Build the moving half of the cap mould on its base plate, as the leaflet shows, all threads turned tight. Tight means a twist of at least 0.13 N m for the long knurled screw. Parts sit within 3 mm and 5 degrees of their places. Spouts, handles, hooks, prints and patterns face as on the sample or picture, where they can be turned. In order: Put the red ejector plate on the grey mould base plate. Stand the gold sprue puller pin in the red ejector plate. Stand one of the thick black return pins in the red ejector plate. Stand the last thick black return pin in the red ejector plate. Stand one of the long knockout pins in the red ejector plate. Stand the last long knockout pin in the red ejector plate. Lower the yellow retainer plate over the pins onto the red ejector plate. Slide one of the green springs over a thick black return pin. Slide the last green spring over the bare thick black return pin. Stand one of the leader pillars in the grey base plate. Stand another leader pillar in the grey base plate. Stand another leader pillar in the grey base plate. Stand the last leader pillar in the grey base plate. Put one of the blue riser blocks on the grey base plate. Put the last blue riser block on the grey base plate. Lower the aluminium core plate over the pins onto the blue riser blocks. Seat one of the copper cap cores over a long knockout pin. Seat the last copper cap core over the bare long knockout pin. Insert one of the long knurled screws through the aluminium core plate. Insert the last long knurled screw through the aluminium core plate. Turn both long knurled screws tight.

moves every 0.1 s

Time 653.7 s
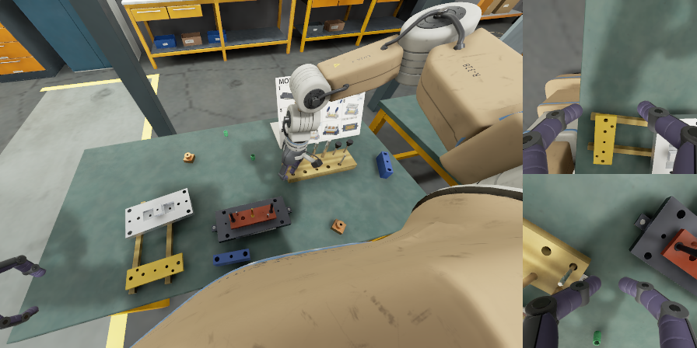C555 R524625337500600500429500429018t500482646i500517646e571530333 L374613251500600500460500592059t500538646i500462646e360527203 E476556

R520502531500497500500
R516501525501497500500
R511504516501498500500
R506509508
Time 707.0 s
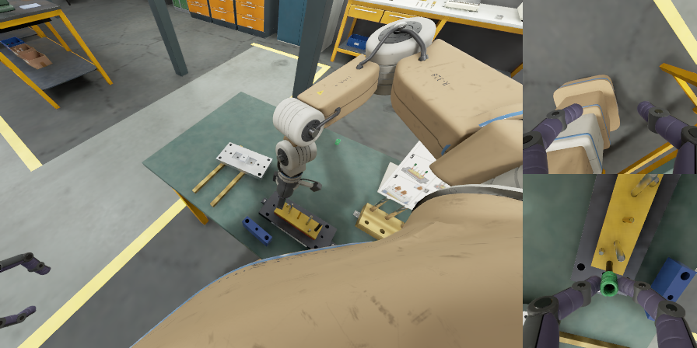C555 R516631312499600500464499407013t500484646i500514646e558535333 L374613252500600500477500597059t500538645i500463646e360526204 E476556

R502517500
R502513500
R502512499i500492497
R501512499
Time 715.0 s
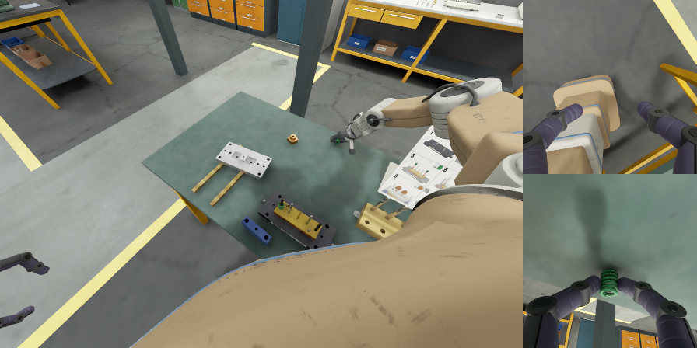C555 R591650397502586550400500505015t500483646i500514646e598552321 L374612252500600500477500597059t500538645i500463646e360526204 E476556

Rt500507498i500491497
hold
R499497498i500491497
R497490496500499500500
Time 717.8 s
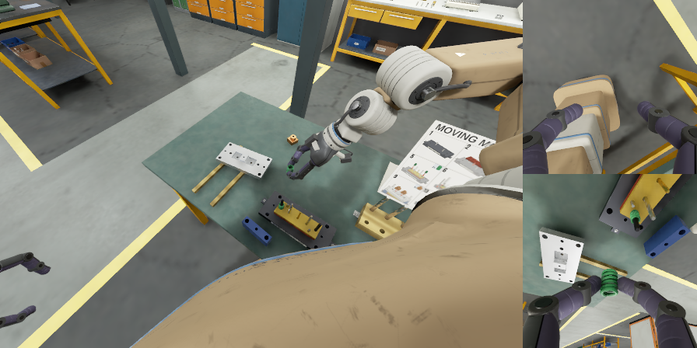C555 R519601322451587508484501401014t500484646i500515647e606528317 L374613252500600500477500597059t500538645i500463646e360526205 E476556

R492496489499495501500i500495498
R496498494i500494498
R499499498500499500500t500504499
Ri500493498
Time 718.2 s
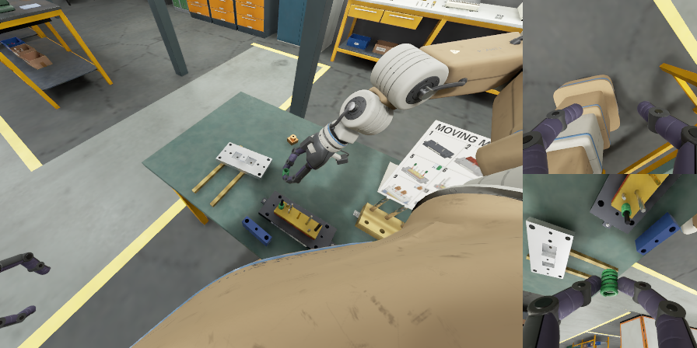C555 R517600319450587505489500401014t500484646i500515646e604527319 L374613252500600500477500597059t500538645i500463646e360526204 E476556

hold
Ri500494498
Ri500495498
Rt500503499i500496499
Ri500497499
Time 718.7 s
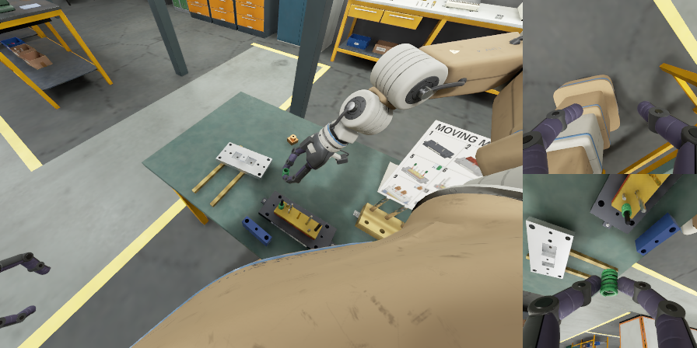C555 R517601319450587505489500401014t500484646i500514647e604527319 L374613252500600500477500597059t500538645i500463646e360526204 E476556

R502499499t500502499i500498499
hold
R501499499t500501499i500498499
Rt500503499i500495498
Rt500505498i500492497 B500501497
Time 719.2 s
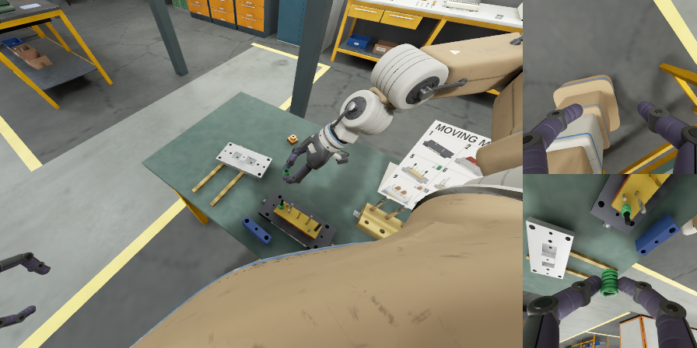C555 R517601319450587505489500401015t500484646i500515647e604527319 L374613252500600500477500597059t500538645i500463646e360526204 E476556

Rt500507498i500490497 B499503487
Ri500490497 B499507473
B499510459
Ri500491497 B498513446
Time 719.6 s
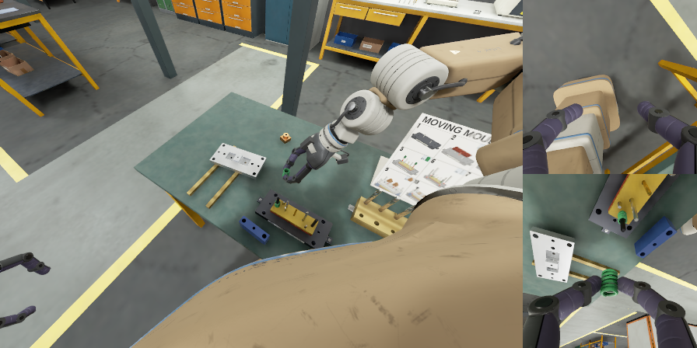C555 R517601319450587505489500401013t500484646i500514647e604527319 L374613252500600500477500597059t500538645i500463646e360526204 E476556

Rt500505498i500493497 B498515437
Rt500504499i500495498 B498517431
Rt500503499i500496499 B498518427
Rt500502499 B498517428
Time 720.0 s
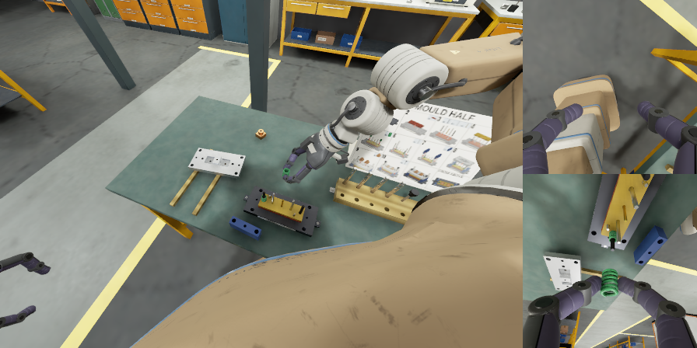C555 R517601319450587505489500401014t500484646i500515647e604527319 L374613252500600500477500597059t500538645i500463646e360526205 E476556

Ri500496499 B498516432
B498515438
B499513448
Rt500503499 B499510460
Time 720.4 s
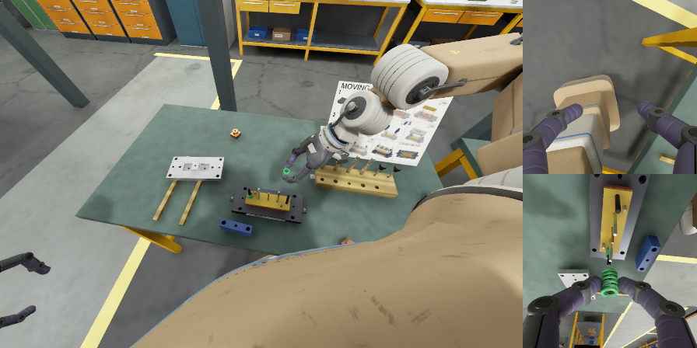C555 R517601319450587505489500401014t500484646i500515647e604527319 L374613252500600500477500597059t500538645i500463646e360526205 E476556

Ri500495498 B499506473
B499503487
hold
Rt500504499i500494498
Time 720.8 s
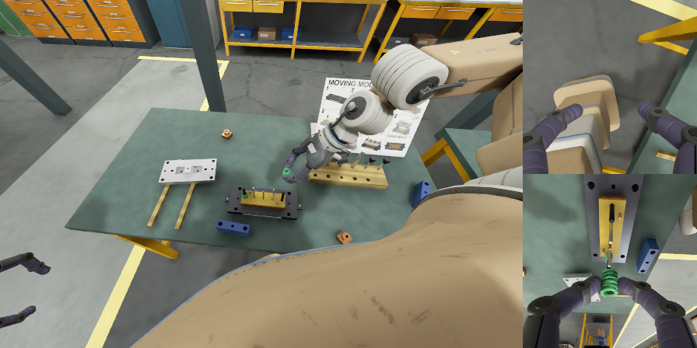C555 R517601319450587505489500401014t500484646i500514647e604527319 L374613252500600500477500597059t500538645i500463646e360526205 E476556

hold
hold
R501509499
R502520498
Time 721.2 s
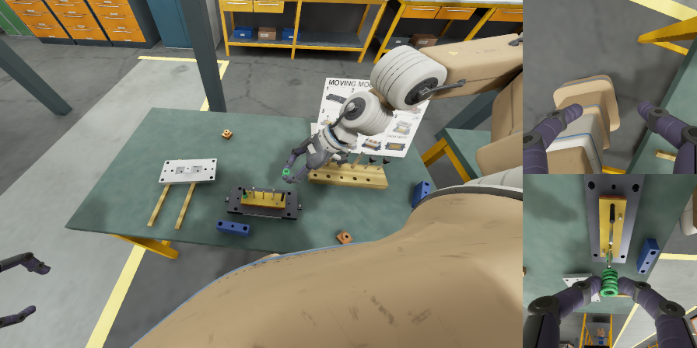C555 R517602319450587505489500401014t500484646i500514647e604528319 L374613252500600500477500597059t500538645i500463646e360526205 E476556

R503529498i500495499
R503534498t500503499i500496499
R503532498
R503528498t500502499i500496498
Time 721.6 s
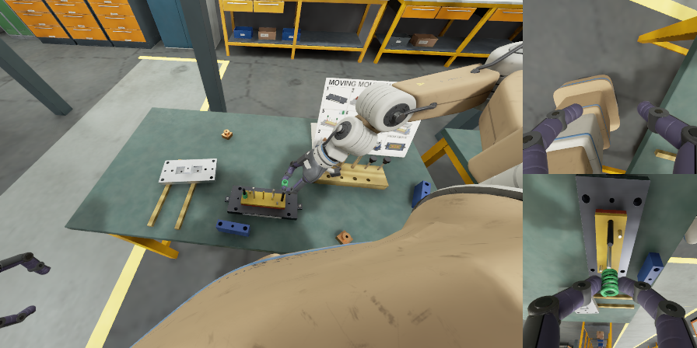C555 R517616319450587505489500401014t500484646i500515647e604537319 L374613252500600500477500597059t500538645i500463646e360526204 E476556

R502520499501501501500i500497499
R502513499
Ri500496499
R501501499t500504499i500494498
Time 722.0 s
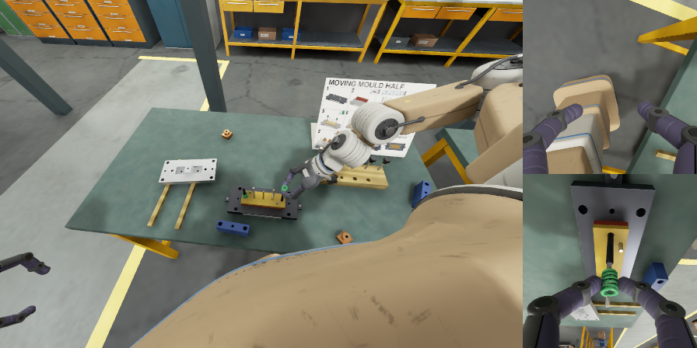C555 R518623318450586506488500401014t500484646i500515647e604541319 L374613252500600500477500597059t500538645i500463646e360526204 E476556

hold
hold
R500500499500500501500t500503499i500495498
R500503499499500503500t500502499i500496498
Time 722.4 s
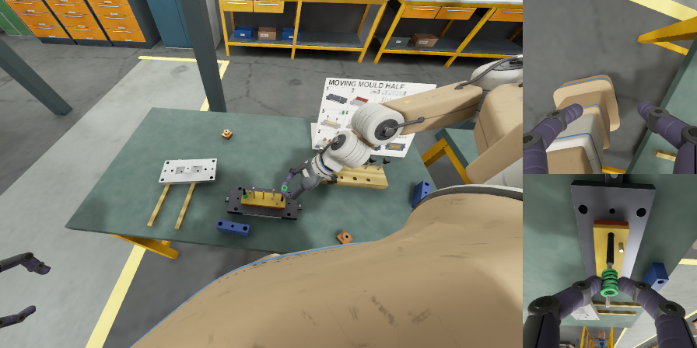C555 R518624319449586506488500401014t500484646i500515647e604541319 L374613252500600500477500597059t500538645i500463646e360526204 E476556

R501504499499500504500i500497499
R502504499500500503500
R501504499500500502500t500504499i500494498
R501504500t500505498i500492497
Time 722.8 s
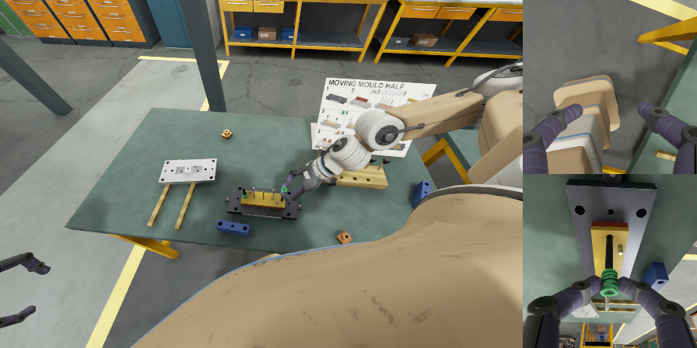C555 R518626318446584505489499401014t500484646i500515647e606543317 L374613252500600500477500597059t500538645i500463646e360526204 E476556

R501504499
R501503499
R500503499
R500503499t500505498i500492497
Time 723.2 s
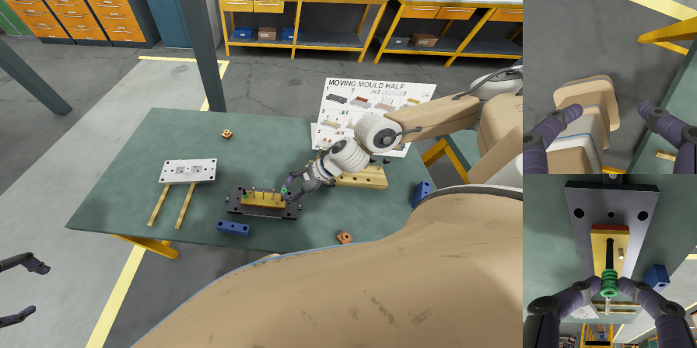C555 R518628318446584505489499401013t500484646i500514646e606544317 L374613252500600500477500597059t500538645i500463646e360526204 E476556

Rt500506498i500491497
hold
hold
R501509499
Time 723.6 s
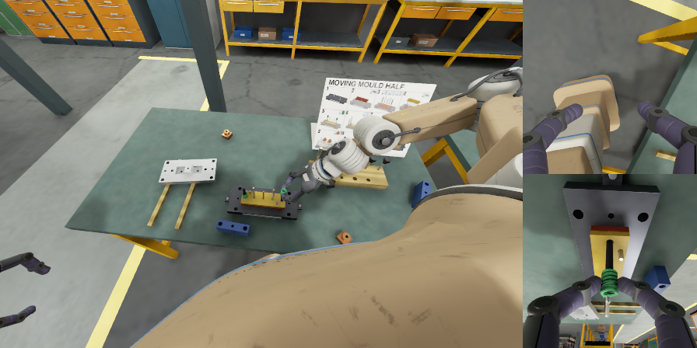C555 R518629319445584505489499401013t500484646i500514646e606545317 L374613252500600500477500597059t500538645i500463646e360526204 E476556

R501518499e493508503
R501518499
R501514500
R501512499
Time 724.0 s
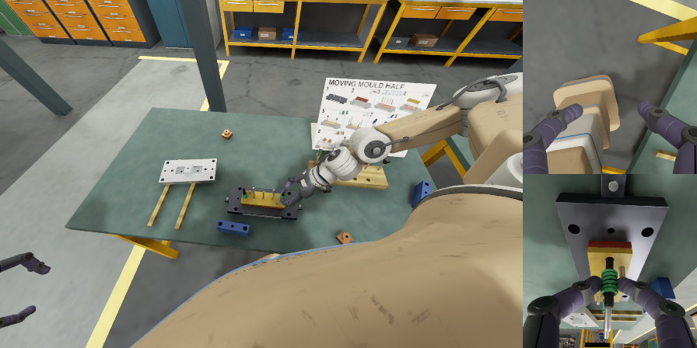C555 R518637319446584505489499401013t500484646i500514646e604548318 L374613252500600500477500597059t500538645i500463646e360526204 E476556

R501511499t500505499i500492497
R501509499
R500507499
R500503499t500505498i500493497
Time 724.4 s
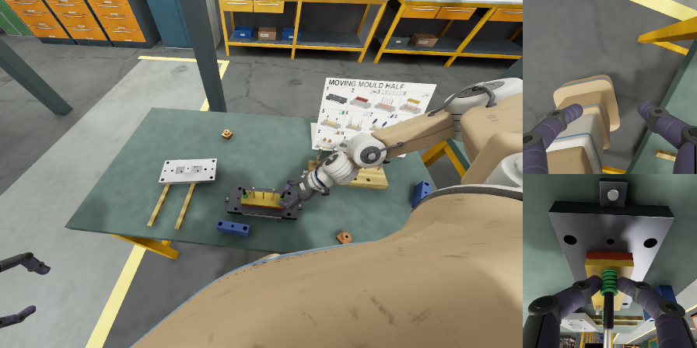C555 R518641318445584505489499401013t500484646i500514646e603551318 L374613252500600500477500597059t500538645i500463646e360526204 E476556

Rt500504499i500495498
Rt500503499i500496499
hold
Rt500502499i500496499
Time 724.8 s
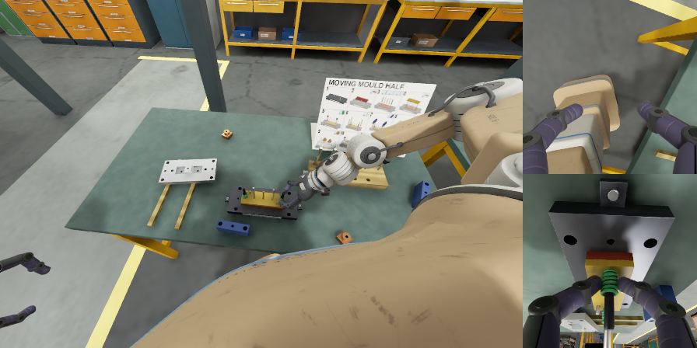C555 R518641319446584505489499401014t500484646i500515647e603551318 L374613252500600500477500597059t500538645i500463646e360526205 E476556

Rt500501500i500498500
Rt500499500i500501500
Rt500497500i500503500
Rt500495500i500505500
Rt500492500i500508500
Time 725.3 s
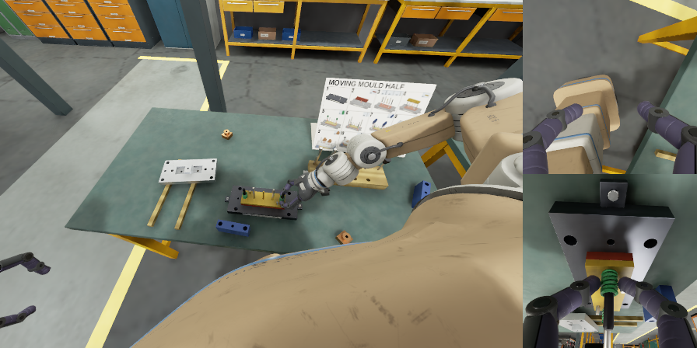C555 R518641319446584505489499401019t500481646i500517647e603551318 L374613252500600500477500597059t500538645i500463646e360526205 E476556

Rt500494500
Rt500497500i500504500
hold
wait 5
R501497499
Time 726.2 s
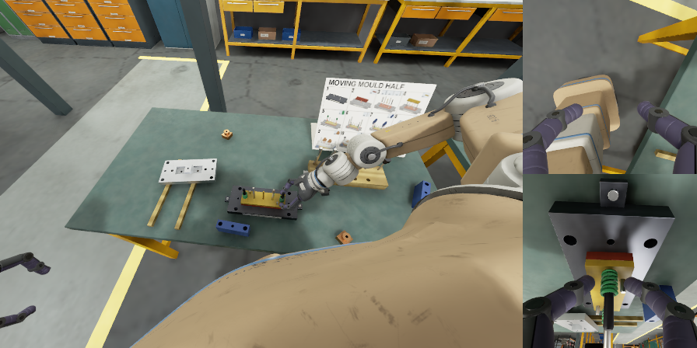C555 R518641319446584505489499401031t500476646i500523647e603551318 L374613252500600500477500597059t500538645i500463646e360526204 E476556

R501489499
R500480499
R500477499
R501476499
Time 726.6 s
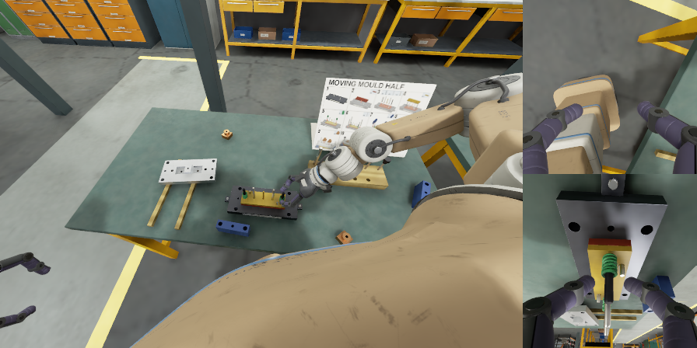C555 R518634318446584506488499401031t500476646i500523647e605547317 L374613252500600500477500597059t500538645i500463646e360526204 E476556

R501476499
R501476500
R500476499
R500477499
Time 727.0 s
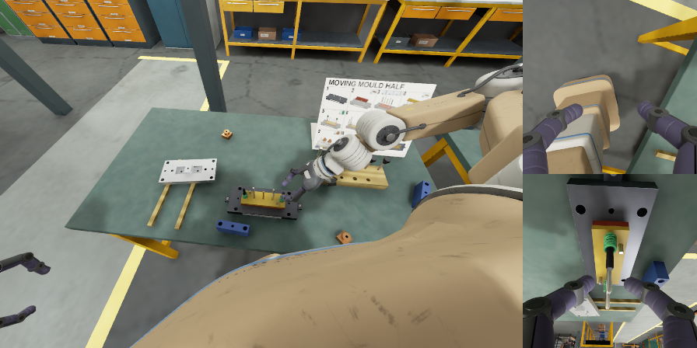C555 R518624319445584506488499401031t500476646i500523647e607542316 L374613252500600500477500597059t500538645i500463646e360526204 E476556

R500486499
R500495499
hold
hold
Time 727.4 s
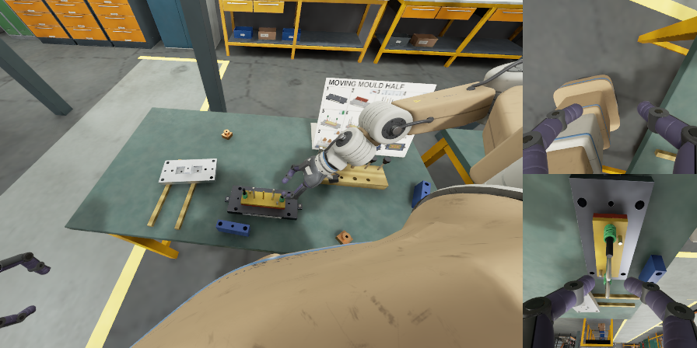C555 R518620318446584505488499401031t500476646i500523647e608541316 L374613252500600500477500597059t500538645i500463646e360526205 E476556

R507497507500500498500t500501500i500499500e499493501
R514495515500500495500t500505498i500494498
R522495525499500491500t500504500i500497500
R528495533499500487500t500504499i500494499
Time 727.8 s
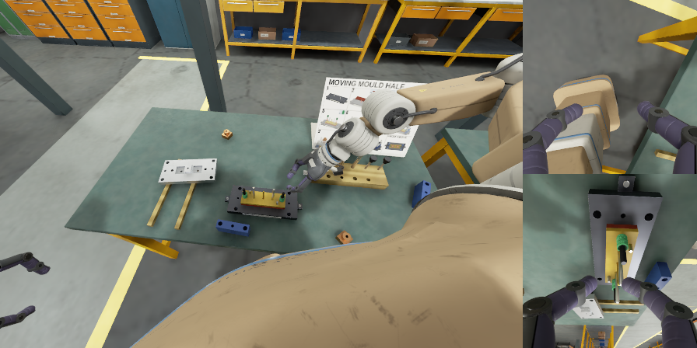C555 R524619325452588505489499401024t500479645i500520646e608537316 L374613252500600500477500597059t500538645i500463646e360526205 E476556

R531495537499500485500t500499501i500501501
R532496539499500484500t500499500i500501500
R533496539499500483500
R534495539499501483500i500501500e477485514
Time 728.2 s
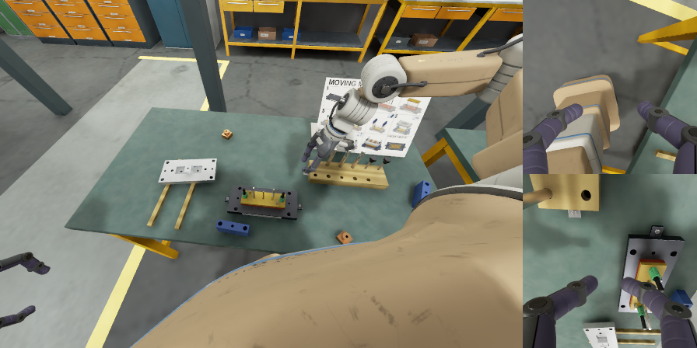C555 R538618342473596503489499401024t500479646i500520646e604532320 L374613252500600500477500597059t500538645i500463646e360526204 E476556

R531496537499501484500
R529496535499500485500
R526496530499499487500
R521497524500500490500
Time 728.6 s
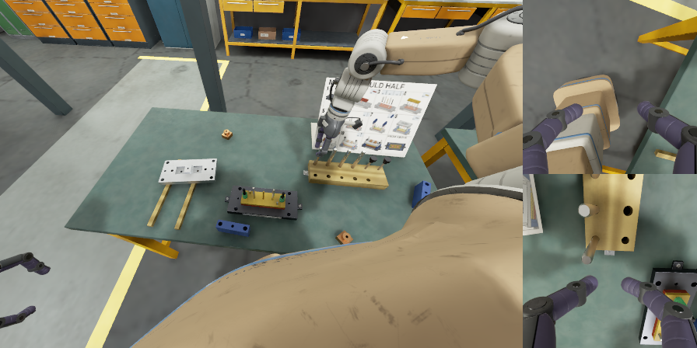C555 R551617356493600500488499401025t500479646i500520646e595527325 L374613252500600500477500597059t500538645i500463646e360526204 E476556

R515503516501500493500
R509508508
R503511502
R501513500500500499500
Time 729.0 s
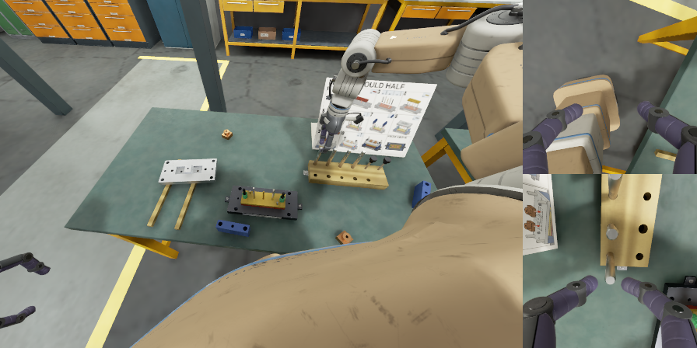C555 R556620361499600500488500401025t500479646i500520646e591528326 L374613252500600500477500597059t500538645i500463646e360526204 E476556

R501513499
R500510499
R500506498
R501501499
